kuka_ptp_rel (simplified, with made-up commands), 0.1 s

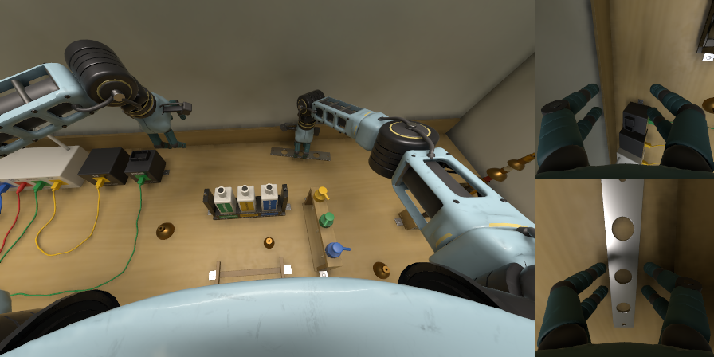R joints 76 15 -94 40 -93 74 -143, 609 -178 25, 0 0 -100, 98 -19 0, 48, tips 19 -31 131, 19 32 131, -19 32 131, -19 -32 131. L joints 94 61 -85 118 -106 82 -124, 513 222 250, 43 -1 -90, -90 1 -43, 66, tips 19 41 131, 19 -42 131, -19 -42 131, -19 41 131. Torso joints 733. Base. Camera 123 -4 599, 53 -4 -85, -7 -100 0

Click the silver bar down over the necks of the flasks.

R: PTP_REL {A1 -0.19, A2 -0.21, A3 0.00, A4 -0.46, A5 0.00, A6 -0.17, A7 -0.24}
R: GRIP(38.7)
R: SET_thumb({thumb_x 0.0, thumb_y 1.4, thumb_z 0.0})
R: SET_index({index_x 0.0, index_y -1.3, index_z 0.0})
R: SET_middle({middle_x 0.0, middle_y -1.3, middle_z 0.0})
R: SET_ring({ring_x 0.0, ring_y 1.3, ring_z 0.0})
L: GRIP(65.9)
